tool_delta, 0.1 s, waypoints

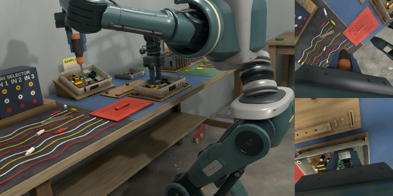R 12 344 1300, 1 100 -1, 62 0 79, 35. L -244 122 965, 1 100 -2, 99 -1 -12, 29. Base. Camera 376, -3 31 95, 100 8 0

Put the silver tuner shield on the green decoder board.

R500500500500500500512 L501500499500500501471 B500500500
